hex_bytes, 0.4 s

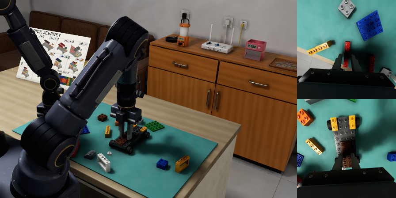R -59 662 1050, 0 100 0, 87 0 -50, 25. L -336 676 1068, 0 100 0, 98 0 -20, 28. Base. Camera 719, 2 43 90, 100 -5 0

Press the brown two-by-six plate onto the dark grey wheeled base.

8037FD7E5800800800A388077FE8848077F9800FFF800800800
